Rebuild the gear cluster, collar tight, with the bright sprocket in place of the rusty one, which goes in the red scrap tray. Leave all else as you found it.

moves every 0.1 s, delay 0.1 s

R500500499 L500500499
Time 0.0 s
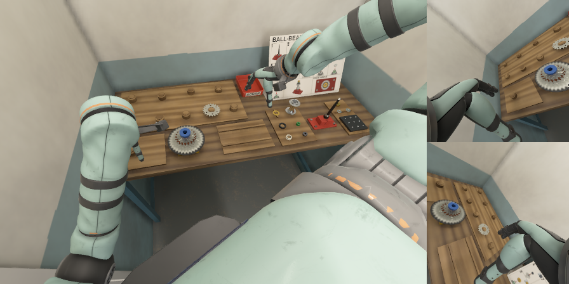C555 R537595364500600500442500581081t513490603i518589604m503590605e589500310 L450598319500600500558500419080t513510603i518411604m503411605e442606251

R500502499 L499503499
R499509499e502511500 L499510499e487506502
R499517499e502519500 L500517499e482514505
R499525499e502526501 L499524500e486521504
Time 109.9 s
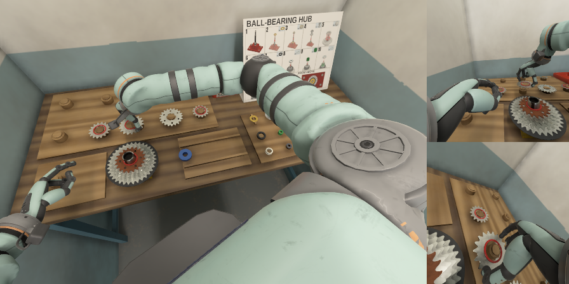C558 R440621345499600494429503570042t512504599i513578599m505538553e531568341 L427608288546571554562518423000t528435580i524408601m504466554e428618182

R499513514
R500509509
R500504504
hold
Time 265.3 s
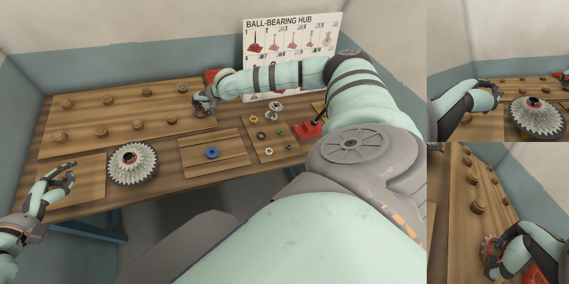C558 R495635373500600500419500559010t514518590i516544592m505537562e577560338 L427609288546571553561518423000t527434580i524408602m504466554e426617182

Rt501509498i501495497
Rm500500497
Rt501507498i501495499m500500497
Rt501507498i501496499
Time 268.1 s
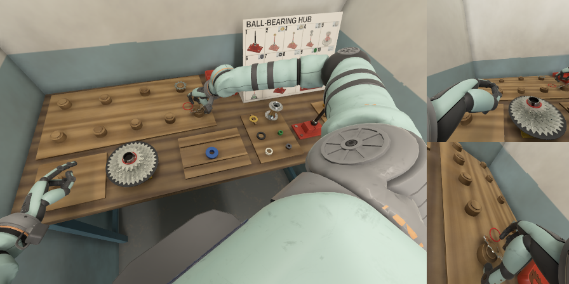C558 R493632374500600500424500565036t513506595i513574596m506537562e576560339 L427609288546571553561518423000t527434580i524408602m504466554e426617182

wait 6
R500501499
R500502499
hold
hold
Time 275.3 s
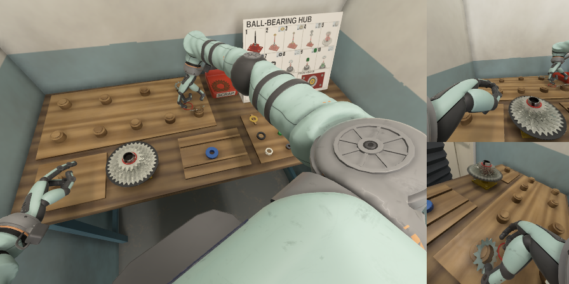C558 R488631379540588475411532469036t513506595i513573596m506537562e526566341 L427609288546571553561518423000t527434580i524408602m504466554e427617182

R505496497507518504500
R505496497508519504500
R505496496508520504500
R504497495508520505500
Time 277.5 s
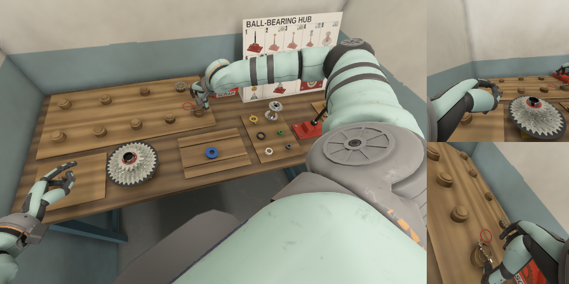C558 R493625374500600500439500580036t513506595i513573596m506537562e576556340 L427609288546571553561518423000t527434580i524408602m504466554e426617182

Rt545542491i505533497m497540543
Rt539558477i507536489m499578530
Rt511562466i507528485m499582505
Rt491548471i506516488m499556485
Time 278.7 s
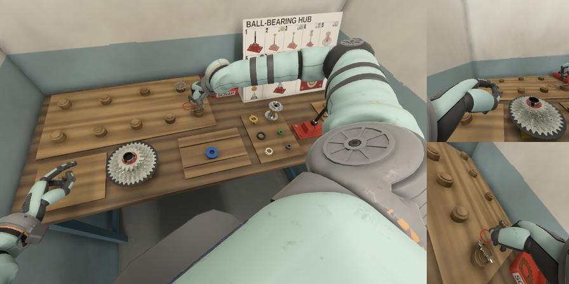C558 R493625374500600500439500580000t533555573i513552607m504541578e576556340 L427609288546571553561518423000t527434580i524408602m504466554e426617182

Rt495494498i500496499m500499498
Rt497497499m500500498
R501502499i501496499
R503504498
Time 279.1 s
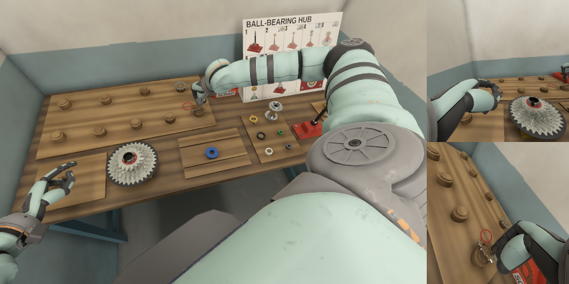C558 R493625374500600500439500580000t519539568i514544606m505536565e576556340 L427609288546571553561518423000t527434580i524408602m504466554e426617182

R503506497
R502507497
R501506498
R501504498
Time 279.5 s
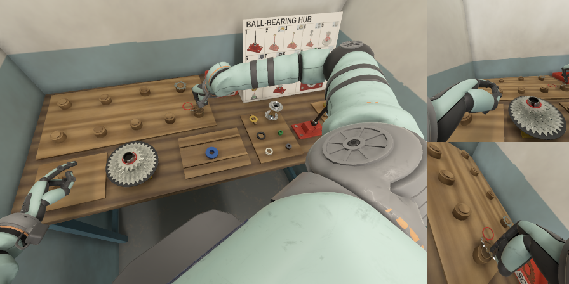C558 R494628373500600500439500580000t518538568i515541605m505537563e576558339 L427609288546571553561518423000t527434580i524408602m504466554e426617182

R501503498
R500502499
R500502499
R501502498
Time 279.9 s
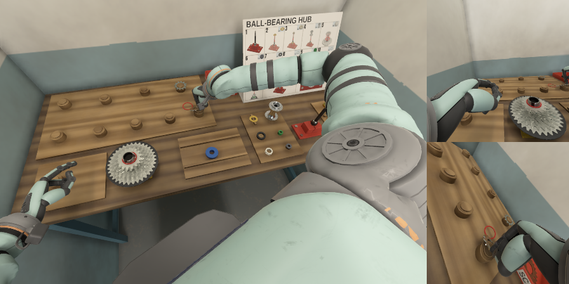C558 R494629373500600500439500580000t518538568i515541605m505537563e576558339 L427609288546571553561518423000t527434580i524408602m504466554e426617182

R501502498
R501502498
hold
hold
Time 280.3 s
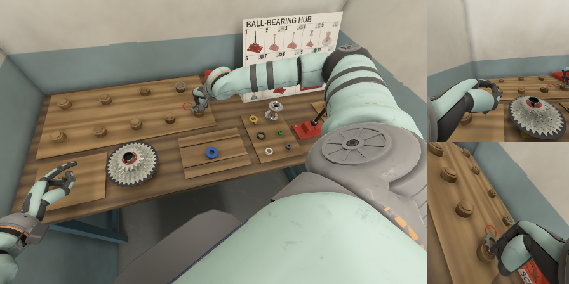C558 R494630373500600500439500580000t518538568i515541605m505537563e576559339 L427609288546571553561518423000t527434580i524408602m504466554e426617182

hold
hold
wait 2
R500501499
R500502499
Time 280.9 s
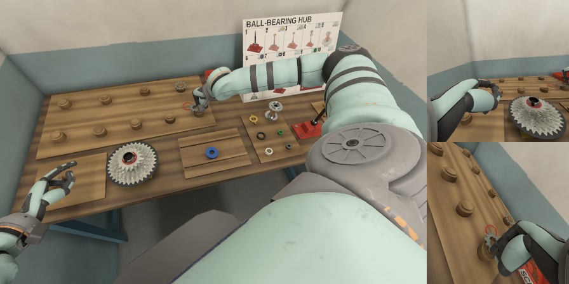C558 R494630373500600500439500580000t518538568i515541605m505537563e576559339 L427609288546571553561518423000t527434580i524408602m504466554e426617182

R500502499i500501500
R501502499
hold
R500501499i499503501
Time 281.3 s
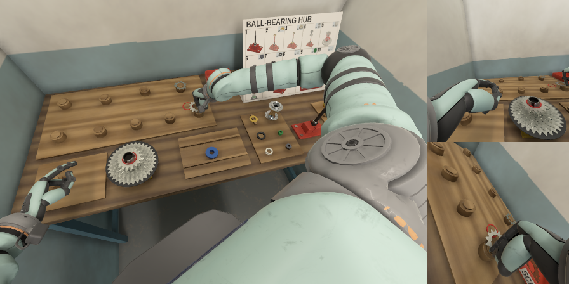C558 R495631372500600500439500580000t518538568i515541604m505537563e576559339 L427609288546571553561518423000t527434580i524408602m504466554e426617182

hold
Ri500499500
R500502500i499502501
Ri500501500
Ri500499500
hold
Ri500501500
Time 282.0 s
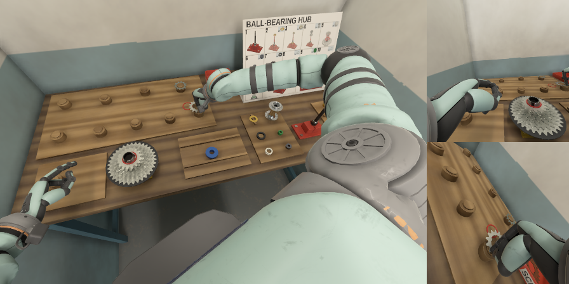C557 R494631373500600500439500580000t518538568i514540605m505537563e576559339 L427609288546571553561518423000t527434580i524408602m504466554e426617182

Ri500499499
hold
R501501499
Ri500499500
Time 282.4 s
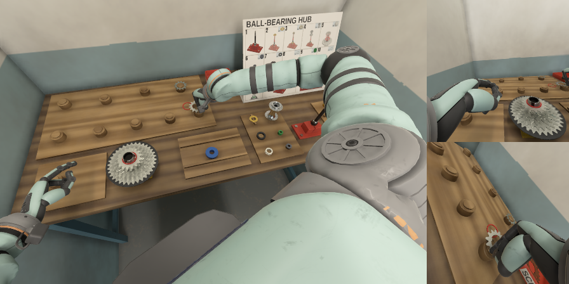C558 R494631372500600500439500580000t517537568i515538604m505537563e576559339 L427609288546571553561518423000t527434580i524408602m504466554e426617182

R501500498
Ri500501500
R501500498i499502501
R501500497i499503501
R501500497
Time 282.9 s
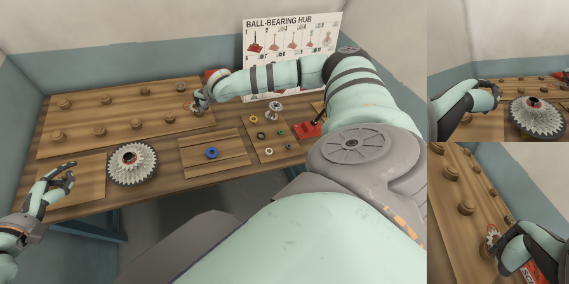C558 R495631372500600500439500580000t517537568i515538604m505537563e576559339 L427609288546571553561518423000t527434580i524408602m504466554e426617182

R501500498
R501500498
hold
hold
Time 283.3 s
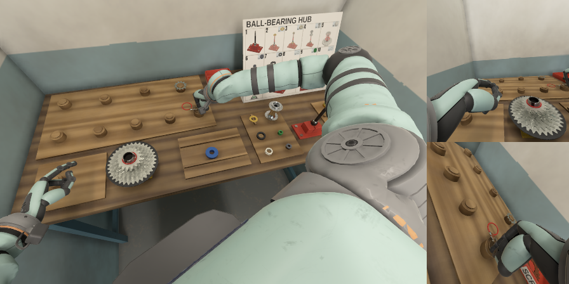C558 R495631371500600500439500580000t517537568i514540604m505537563e577559339 L427609288546571553561518423000t527434580i524408602m504466554e426617182

hold
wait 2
R500493499501500500500
R500486499503500501500
R499490501507500503500
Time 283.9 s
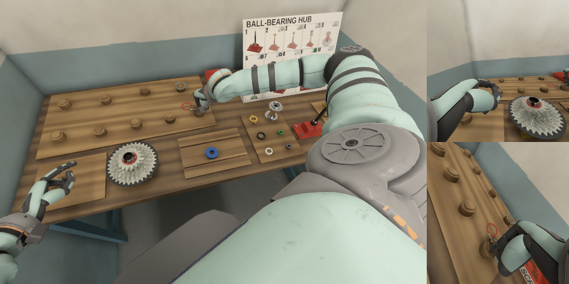C558 R495629371500600501439499580000t517537568i514540604m505537563e577559338 L427609288546571553561518423000t527434580i524408602m504466554e426617182

R499497503512500505500
R498499503515500506500
R498500504516500506500
R498501504516500506500
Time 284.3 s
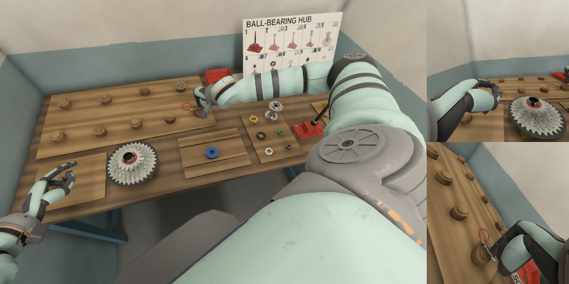C558 R494627373492598520440480578000t517537568i514540604m505537563e580561337 L427609288546571553561518423000t527434580i524408602m504466554e426617182

R498501504515500506500
R498501503512500506500
R499502502510500504500
R500504501507500503500
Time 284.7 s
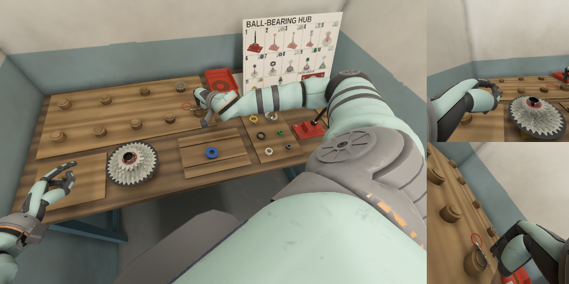C558 R493627376484591539443460572000t517537568i514540604m505537563e582569333 L427609288546571553561518423000t527434580i524408602m504466554e426617182

R500506500504500502500
hold
hold
hold
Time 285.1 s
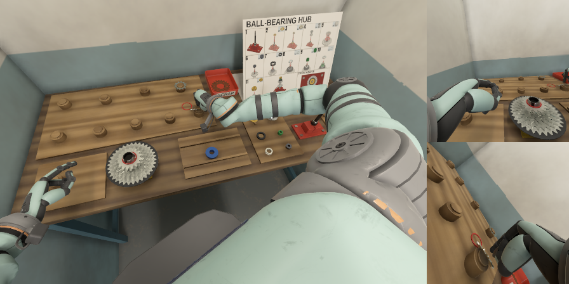C558 R493629376482588543444455569000t517537568i514540604m505537563e582573332 L427609288546571553561518423000t527434580i524408602m504466554e426617182

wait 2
R501502498e500497501
R502503497
R502503497
R502503497
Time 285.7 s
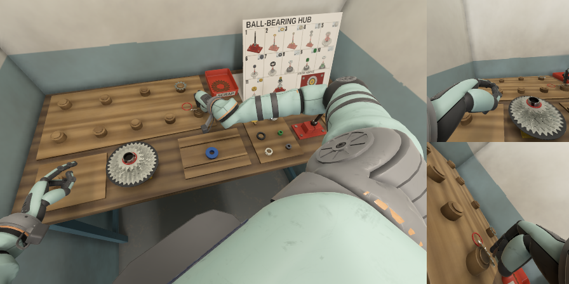C557 R493630376482588543444455569000t517537568i514540604m505537563e582573332 L427609288546571553561518423000t527434580i524408602m504466554e426617182

R501503497
hold
R501501498
R501501498
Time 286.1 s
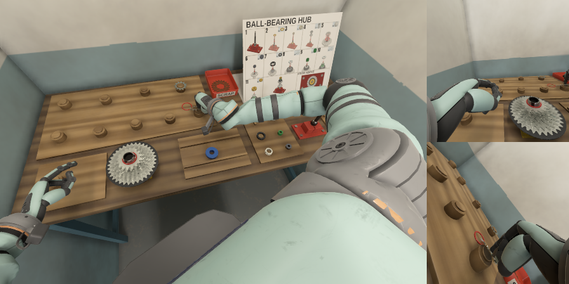C557 R493631375482588543444455569000t517537568i514540605m505537563e582573331 L427609288546571553561518423000t527434580i524408602m504466554e426617182

R501502498
Ri500499500
R500501499
R500501499
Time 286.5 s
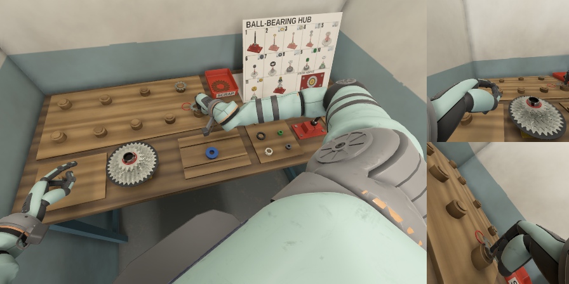C557 R494631374482588543444455569000t517537568i514540605m505537563e583574331 L427609288546571553561518423000t527434580i524408602m504466554e426617182

hold
R501501499i500501500
hold
R500500499
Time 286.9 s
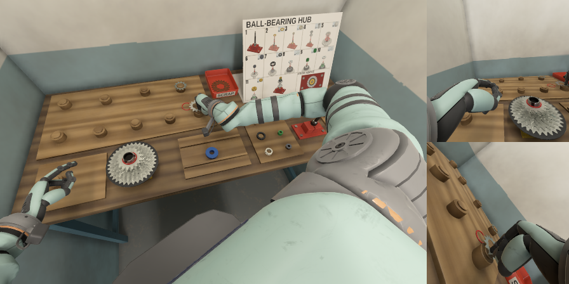C557 R494632374482588543444455569000t517537568i515539604m505537563e583574331 L427609288546571553561518423000t527434580i524408602m504466554e426617182

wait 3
R500501499
R501501498
Ri499503501
R501501498
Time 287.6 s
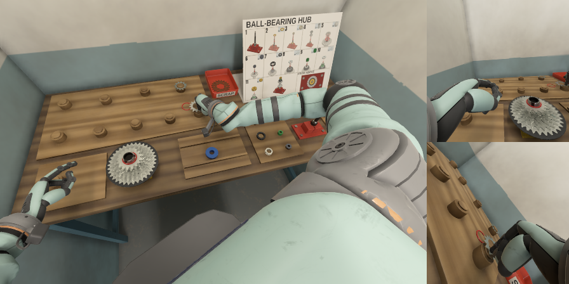C557 R494632374482588543444455569000t517537568i515539604m505537563e583574331 L427609288546571553561518423000t527434580i524408602m504466554e426617182

R501501497
R501500497
R501500497
hold
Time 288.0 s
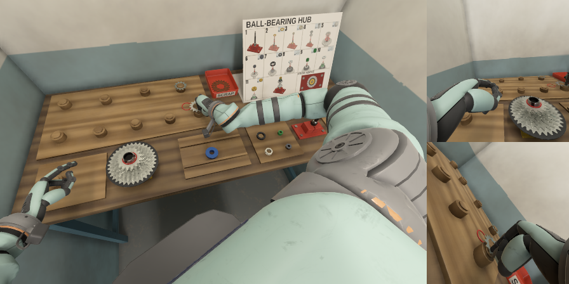C557 R494632373482588543444455569000t517537568i514542605m505537563e583574331 L427609288546571553561518423000t527434580i524408602m504466554e426617182

Ri500499500
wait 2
Ri500499499
hold
Ri500498499
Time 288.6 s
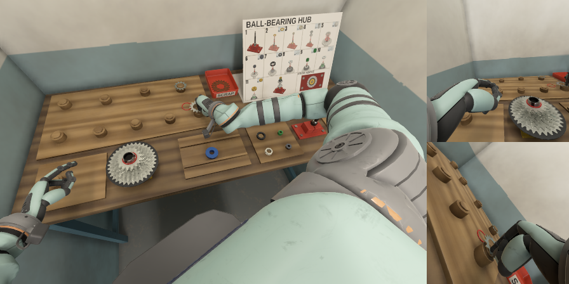C557 R494632373482588543444455569000t517537568i514541605m505537563e583574330 L427609288546571553561518423000t527434580i524408602m504466554e426617182

Ri499503501
Ri500499500
Ri499502501
R501500498
R501500497i500499500
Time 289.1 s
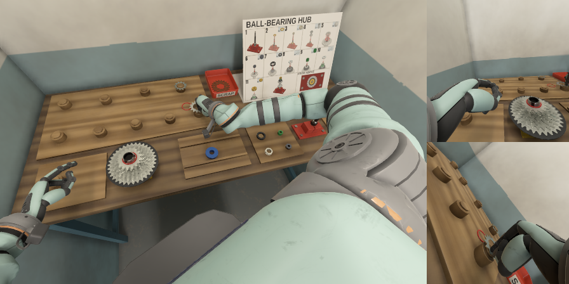C557 R494632373482588543444455569000t517537568i514541605m505537563e583574331 L427609288546571553561518423000t527434580i524408602m504466554e426617182

R501501497i501497499
R501501496i501495498
R501500496
R502500497i500496499
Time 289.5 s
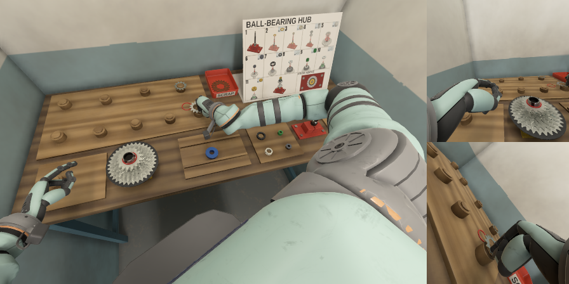C557 R495632372482588543444455569000t517537568i514541605m505537563e584575330 L427609288546571553561518423000t527434580i524408602m504466554e426617182

R502501497i500497499
R501501497
R501501497
R501501497
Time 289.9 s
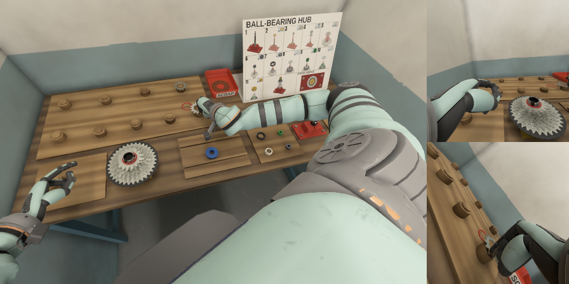C557 R495632371482588543444455569000t517537568i515539604m505537563e585575330 L427609288546571553561518423000t527434580i524408602m504466554e426617182

R501501498
R501501498
hold
hold
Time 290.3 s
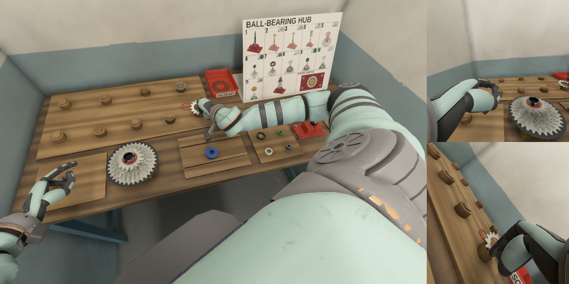C557 R496632370482588543444455569000t517537568i515537604m505537563e585575329 L427609288546571553561518423000t527434580i524408602m504466554e426617182

Ri500501500
hold
hold
hold
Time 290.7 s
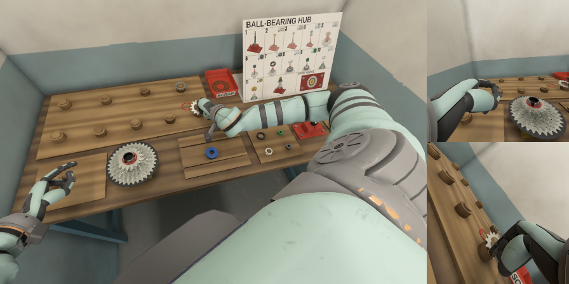C557 R496632370482588543444455569000t517537568i515537603m505537563e585575329 L427609288546571553561518423000t527434580i524408602m504466554e426617182

Ri499502501
Ri499503501
hold
Ri500501500
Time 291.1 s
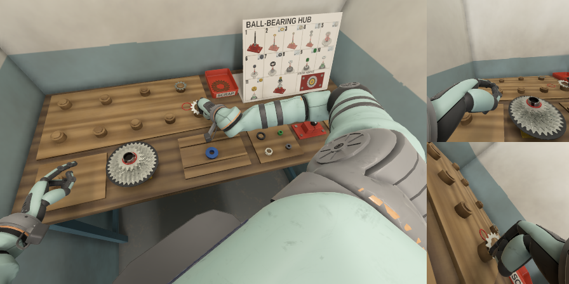C557 R496632370482588543444455569000t517537568i515539604m505537563e585575329 L427609288546571553561518423000t527434580i524408602m504466554e426617182

Ri500501500
Ri499502501
hold
R500500499i500499500
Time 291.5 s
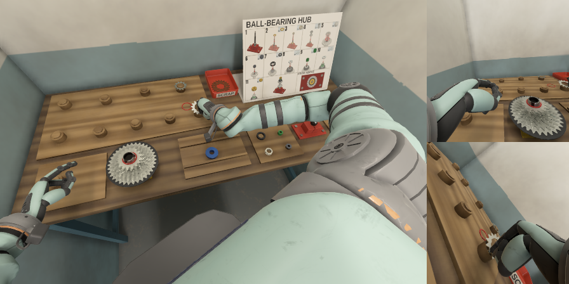C557 R496632370482588543444455569000t517537568i515540604m505537563e585575329 L427609288546571553561518423000t527434580i524408602m504466554e426617182

R501500499
R501500498i500497499
Ri501497498
R501499498i501496498
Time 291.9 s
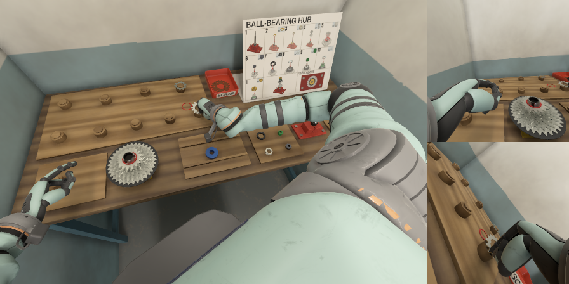C557 R496632369482588543444455569000t517537568i515540604m505537563e585575329 L427609288546571553561518423000t527434580i524408602m504466554e426617182

hold
R501500498i500499500
R501500498
Ri499501501
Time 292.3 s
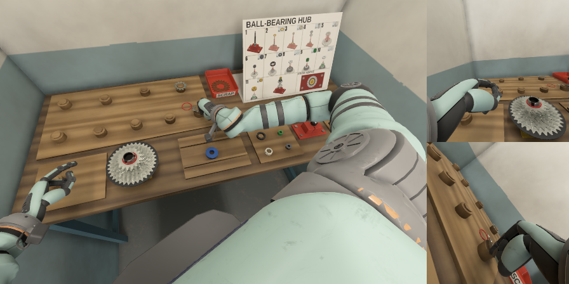C557 R496632369482588543444455569000t517537568i515536603m505537563e586575329 L427609288546571553561518423000t527434580i524408602m504466554e426617182

R501499499i500502501
R501498499i499503501
R500498499
hold
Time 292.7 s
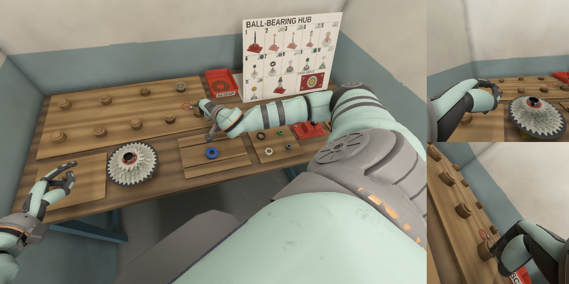C557 R496631368482588543444455569000t517537568i515538604m505537563e586574329 L427609288546571553561518423000t527434580i524408602m504466554e426617182

hold
hold
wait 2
R499494503498500499500
R498489507494501497500
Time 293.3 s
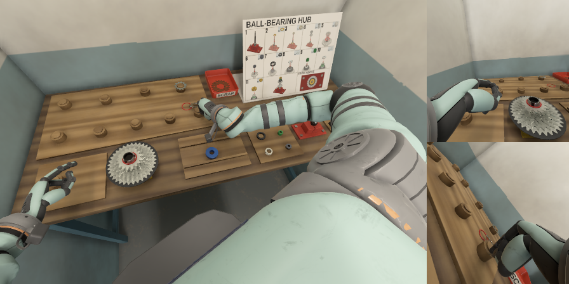C557 R496630369483589542444456570000t517537568i515538604m505537563e586573330 L427609288546571553561518423000t527434580i524408602m504466554e426617182

R496492512488503495500
R494497516482505494500
R493499519480506493500
R493499519479505492500e476480518
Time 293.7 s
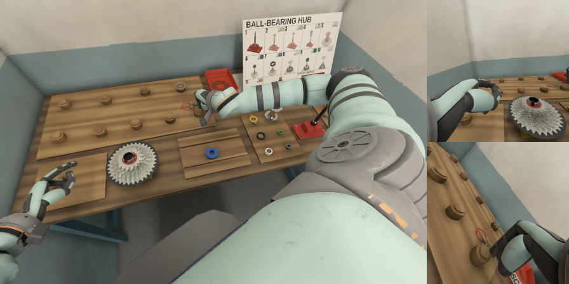C557 R494628374491597524445475580000t517537568i515538604m505537563e582568334 L427609288546571553561518423000t527434580i524408602m504466554e426617182

R493499519479505492500e474481517
R494499519480506493500
R495502516483505494500
R495505512486503495500
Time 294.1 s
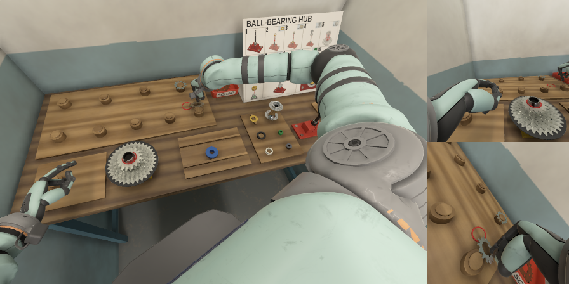C558 R492628382503600494451507587000t517537568i515538604m505537563e571560341 L427608288546571553561518423000t527434580i524408602m504466554e426617182

R497509508492502497500
R498511505
R499508502
hold
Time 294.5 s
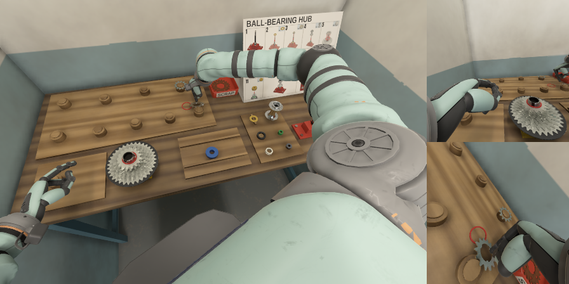C558 R491632385507598484453518587000t517537568i515538604m505537563e563561343 L427608288546571553561518423000t527434580i524408602m504466554e426617182

hold
hold
hold
R501505500
R501510500
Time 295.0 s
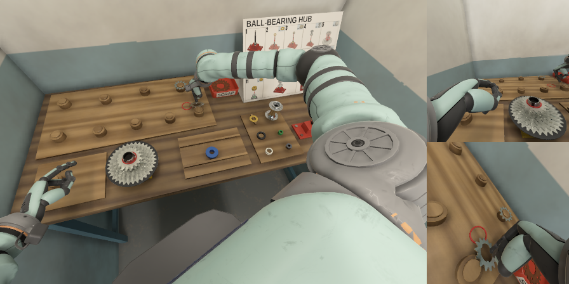C558 R491632385507599484453517587000t517537568i515538604m505537563e563562343 L427608288546571553561518423000t527434580i524408602m504466554e426617182

R501510499
R501508498
R501507499
R500505500
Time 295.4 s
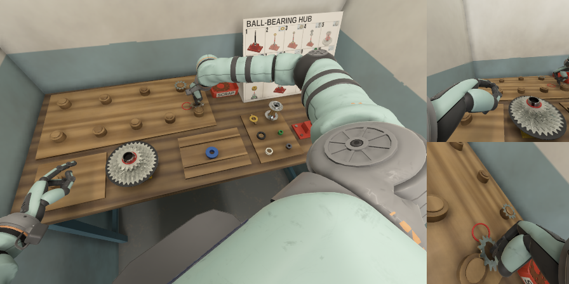C558 R491636385507598484453517587000t517537568i515538604m505537563e563564342 L427608288546571553561518423000t527434580i524408602m504466554e426617182

R500503501
R500502501
R500501502
R500500504
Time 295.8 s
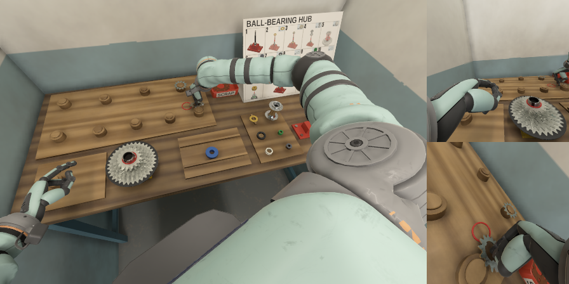C558 R491638386507598484453517587000t517537568i515538604m505537563e562565342 L427608288546571553561518423000t527434580i524408602m504466554e426617182

R500500505
R500500505
R501500505
R501500506
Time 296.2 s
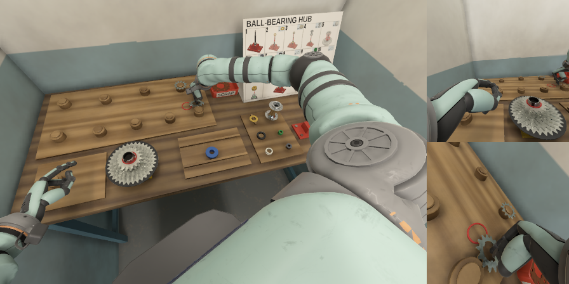C558 R491638388507598484453517587000t517537568i515538604m505537563e561565342 L427608288546571553561518423000t527434580i524408602m504466554e426617182

R500500507
R500500508
R500500508i500503501
R500500509
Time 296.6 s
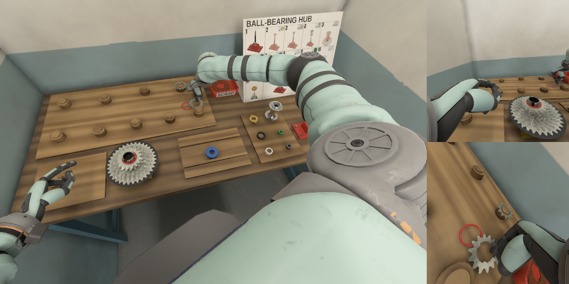C558 R491638392507598484453517587000t517537568i515538604m505537563e558566343 L427608288546571553561518423000t527434580i524408602m504466554e426617182

R501500509
R501500508i499504501
R500500507
R500500505
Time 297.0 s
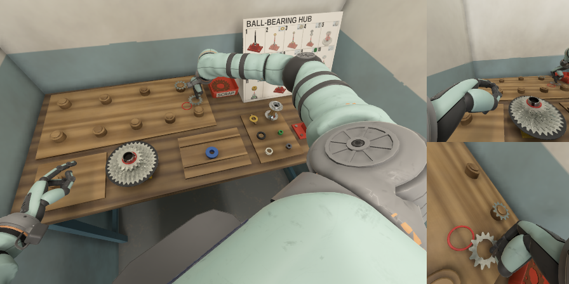C558 R491638396507598484453517587000t517537568i515538604m505537563e557566343 L427608288546571553561518423000t527434580i524408602m504466554e426617182

R500500503i499504501
R500500502i499505501
hold
hold
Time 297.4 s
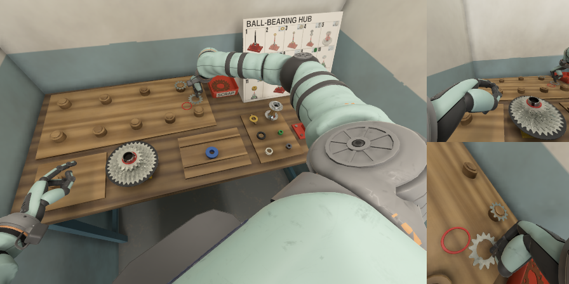C558 R491638398507598484453517587000t517537568i515539604m505537563e555567343 L427608288546571553561518423000t527434580i524408602m504466554e426617182

Ri499505502
Ri499506502
hold
hold
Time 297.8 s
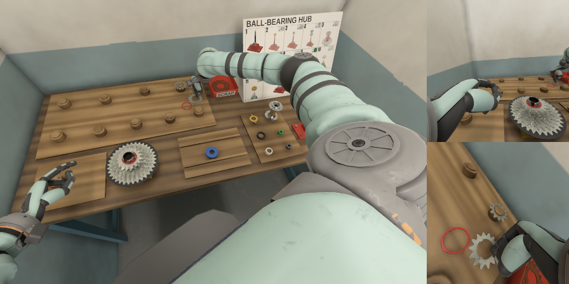C558 R491638398507599484453517587000t517537568i514540605m505537563e555567343 L427608288546571553561518423000t527434580i524408602m504466554e426617182

R500496498501502501500
R499491497503504501500
R498489495506508501500i500499500
R497491493508512502500i501496499
